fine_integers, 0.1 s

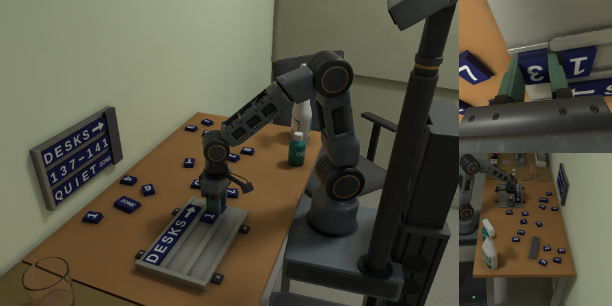R 388 139 27, 0 1 -100, 11 99 1, 33. Base. Camera 111 970 690, 24 -84 -49, -96 -27 0
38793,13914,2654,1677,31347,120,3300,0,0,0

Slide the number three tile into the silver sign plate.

38800,14120,2447,1677,31347,120,2399,10,0,5
